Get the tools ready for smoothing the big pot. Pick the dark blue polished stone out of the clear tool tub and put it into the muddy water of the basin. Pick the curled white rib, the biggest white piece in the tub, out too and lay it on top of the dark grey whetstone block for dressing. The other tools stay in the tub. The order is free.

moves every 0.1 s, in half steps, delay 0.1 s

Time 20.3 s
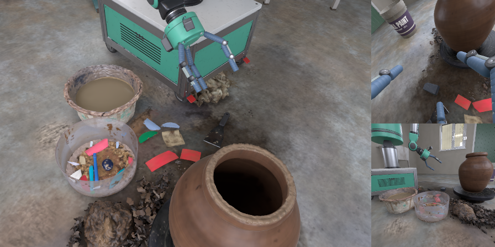C548 R537628403555557439438479424128e492459429

hold
R500504500
R500514500e500514500
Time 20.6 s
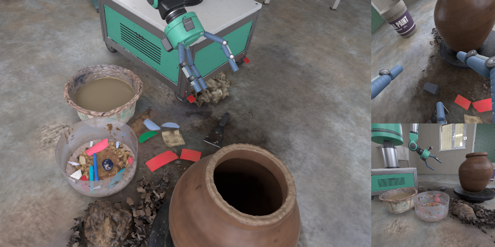C548 R537628403555557439438479424128e492459429

R500520500e502522499
R501518502e502520499
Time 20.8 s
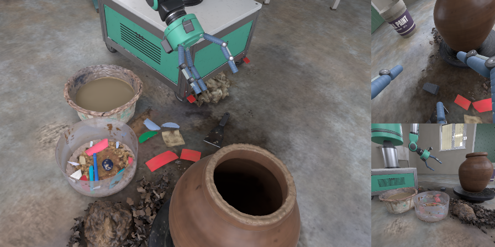C548 R537630403555557439438479424128e492460429

hold
hold
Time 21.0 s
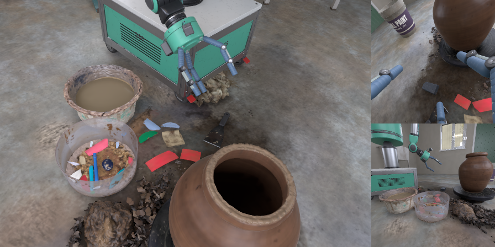C548 R537631403555557439438479424128e492463429

hold
hold
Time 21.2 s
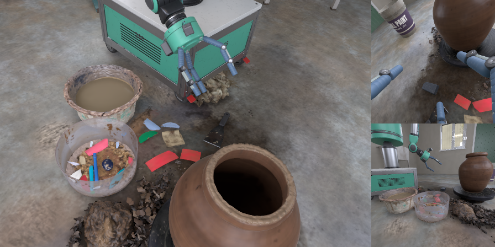C548 R537631403555557439438479425128e492463429

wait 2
R482512491504498509493
R463524480510496520481
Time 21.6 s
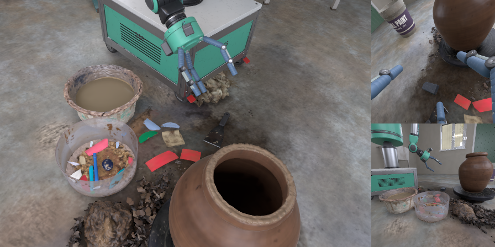C548 R537631403555557439438479425128e492463429

R447536468516496528500
R437544466520494532467
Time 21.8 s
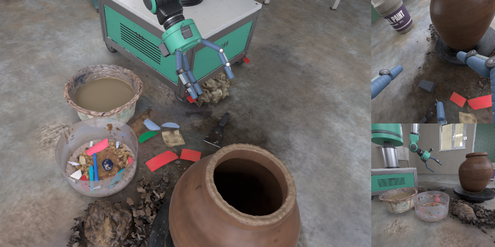C548 R533634401552562441440477423128e491461429

R428550466521490534500
R421552472524488535460
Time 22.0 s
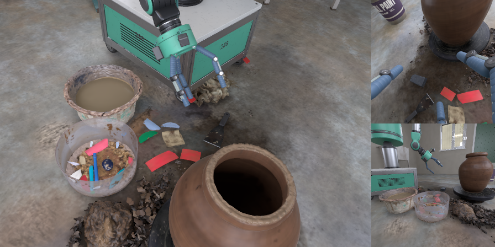C548 R527638397546571447445476420123e491459428

R412556481524488535477
R406556486523486533478
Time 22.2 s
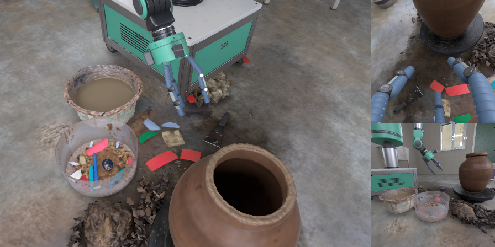C548 R519644394540580454451476416082e489457427

R401558498521484530500
R402552499520482526477
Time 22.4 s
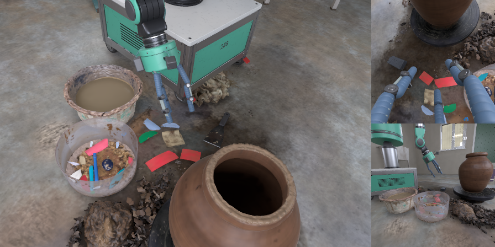C548 R510650393532587463458478412066e487458426

R411546504521484521500
R422538500521486516500
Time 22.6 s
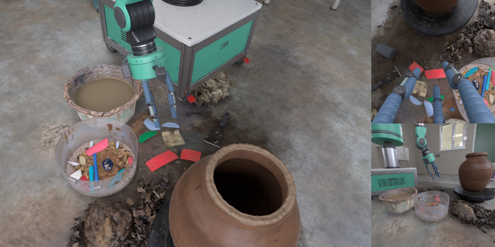C548 R499656393527592471466480408049e483461425

R433536500520486514493
R450534498518488514500
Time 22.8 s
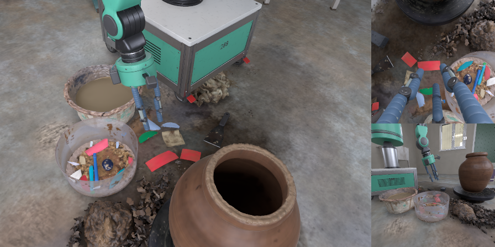C548 R491660393523595479472486405044e479463423

R462532496515492513496
R471528496512496512500
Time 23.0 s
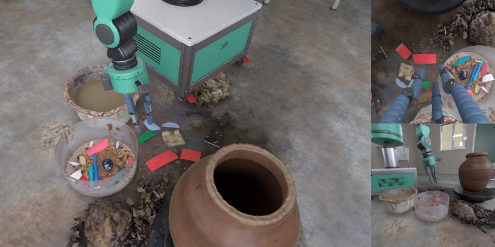C548 R485664393520597486477491403037e476465420

R477528498512496510500
R482526500509496509500
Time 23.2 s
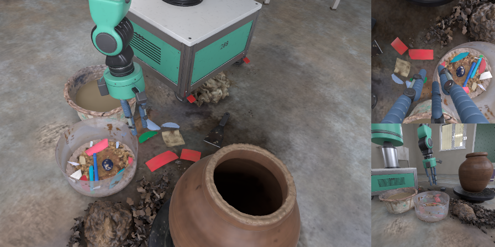C548 R482667392516598491479495402032e476468418

R487526500507496510500
R490524498507498510500
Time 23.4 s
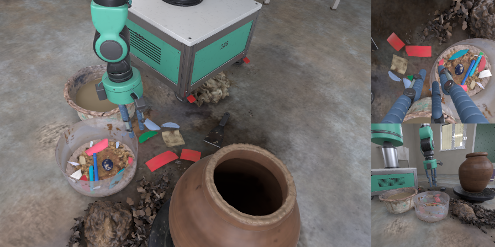C548 R480670392513599495481497402032e477471417

R494516496504500507497
hold
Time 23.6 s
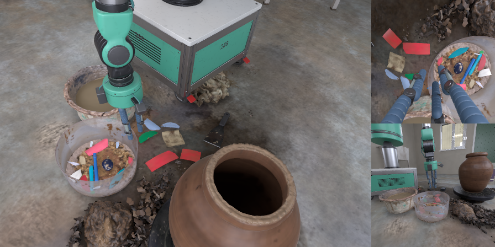C548 R479672392510599497482499402032e479473417

hold
hold
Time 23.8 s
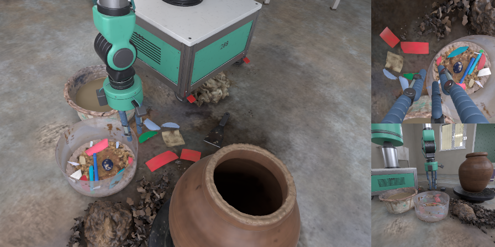C548 R479673392509600498482499402032e479474417

hold
hold
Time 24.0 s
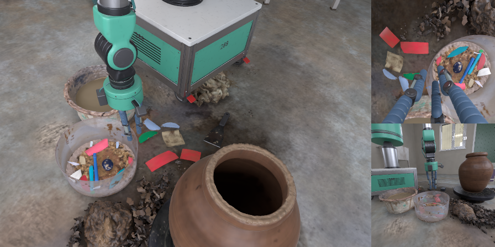C548 R479673392508600498482499402029e479474417

R502502508503498505500
R505504511504498512500
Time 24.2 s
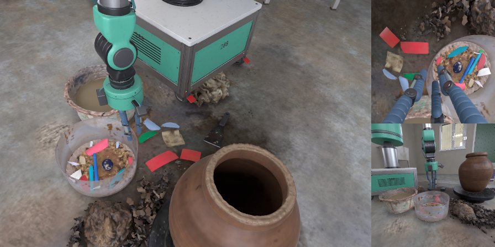C548 R479673392508600498482499402029e479474417

R508518507504498512500
R508540503502498508500
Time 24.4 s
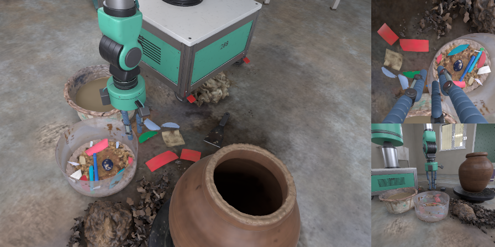C548 R479674393504600499483500402029e482474416

R504554505501498506500
R502548504
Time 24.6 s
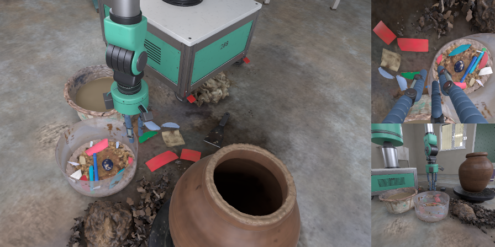C548 R480679394501600500483501401029e484478416

R502530499499500503483
hold
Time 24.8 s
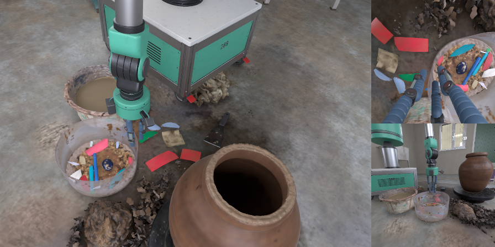C548 R480684394500600500484500401029e486484417

R504502500500500500478
R503498501
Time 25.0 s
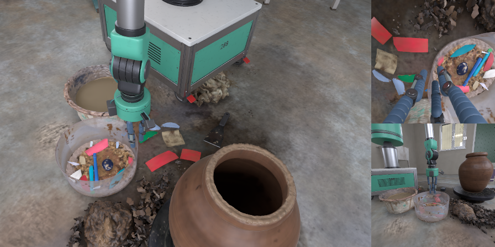C548 R480685394500600500484500401020e486485418

hold
hold
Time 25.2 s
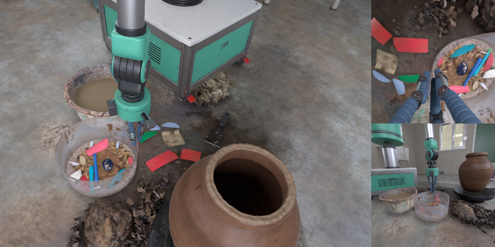C548 R481685394499600500484500401012e487485417

R504500494499508498500
R506500486499516498500
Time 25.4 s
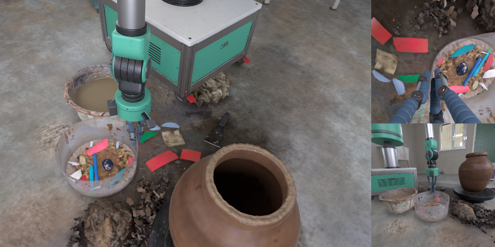C548 R481685394499600500483500401012e487485417

R510500475501526497500
R508500467501534497500
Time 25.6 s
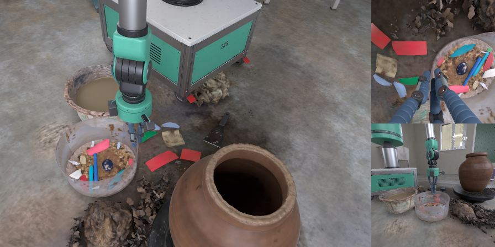C548 R481685392499600500479500402012e488485417

R506500463499538498500
R505500464499536498500
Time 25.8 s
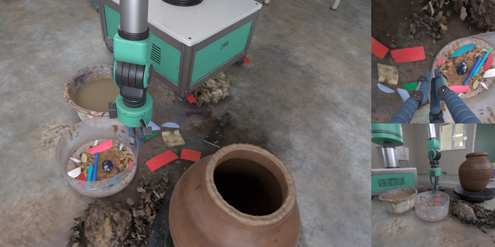C548 R482685388499600500464500407012e489486417

R503500470499528498500
R503500479498520496512
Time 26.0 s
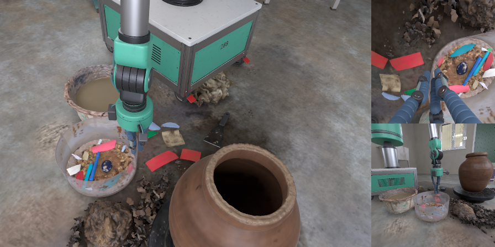C548 R482685384499600501452500412012e490487417

R500500491498512496500
R498500496
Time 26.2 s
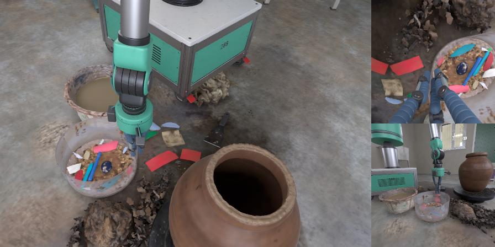C548 R483685382499600501447500415012e491488417

hold
hold
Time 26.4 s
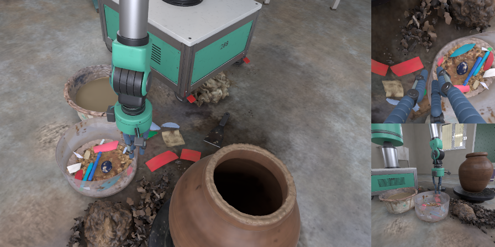C548 R482685382500600500446500416024e490488417

hold
hold
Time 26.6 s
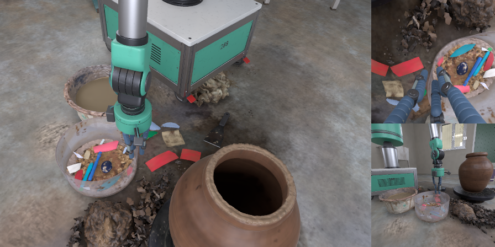C548 R482685382500600500446500416024e490488418

hold
hold
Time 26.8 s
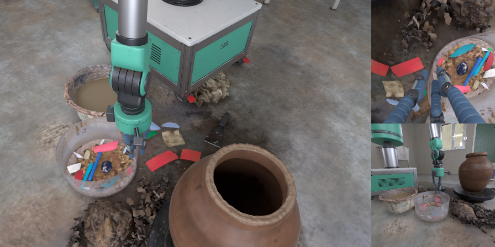C548 R482685382500600500446500416024e490488418

hold
hold
hold
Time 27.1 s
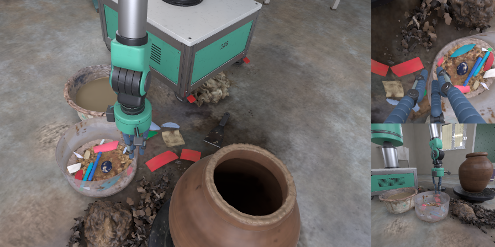C548 R482685382500600500446500416024e490488418

hold
hold
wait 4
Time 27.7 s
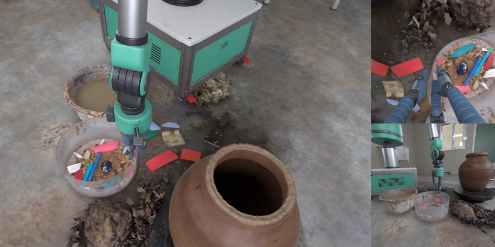C548 R482685382500600500446500416024e490488418

hold
R500474500500500500504
R496448500500498500507
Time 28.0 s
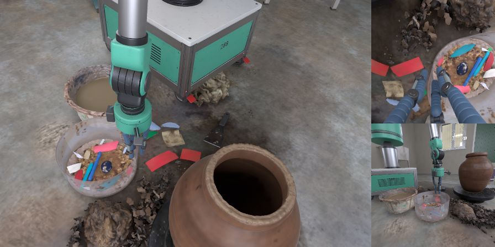C548 R482685382500600500446500416024e490488418

R467438496498492501500
R437452498498484501510
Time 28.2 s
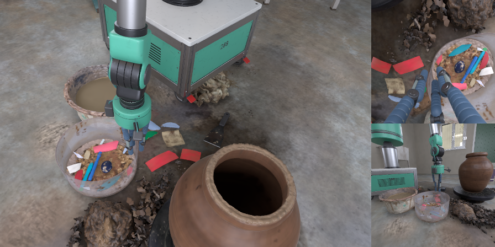C548 R481678382500600499447499415024e489483416

R410472493498478501500
R399488490498476501503
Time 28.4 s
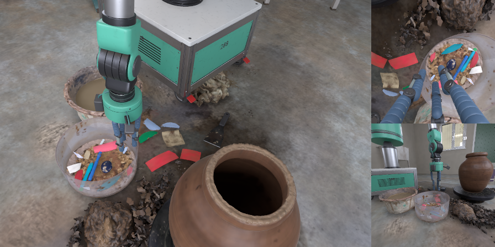C548 R474674382500600498453498412034e484477416

R394502492499474503500
R392506493497474504500
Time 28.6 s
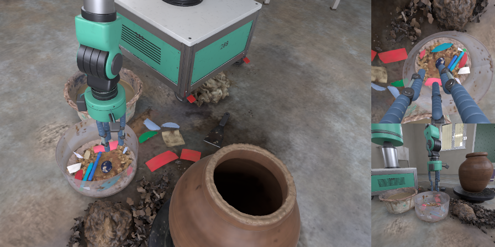C548 R463673381500600498462498408036e477477418

R392512493497474504500
R396520493497474504504
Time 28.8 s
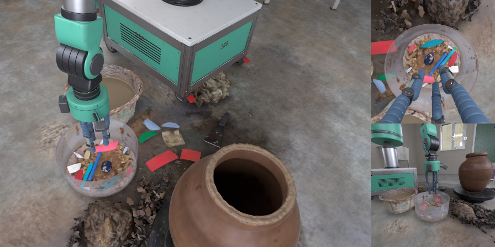C548 R451674380499600497471497404036e469479421

R413544496497478504500
R433566495499484503500
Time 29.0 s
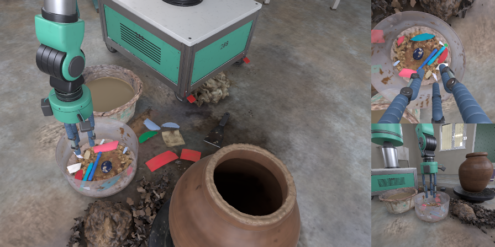C548 R441677379499600496480496402040e463483425

R462588499499492503500
R484592499
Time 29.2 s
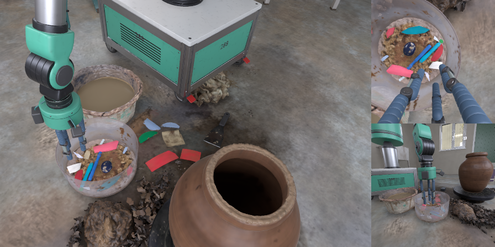C548 R434685378499600496485496401040e460492429

R497582499
R499560498
